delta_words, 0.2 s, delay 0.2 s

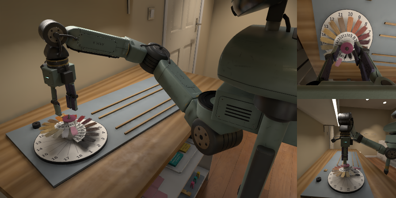R -271 373 657, 1 100 0, 57 0 82, 43. Base. Camera 518, 1 45 89, 100 -3 0

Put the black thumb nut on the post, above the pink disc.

R left 71 up 2 away 33 ccw 42 B500500500
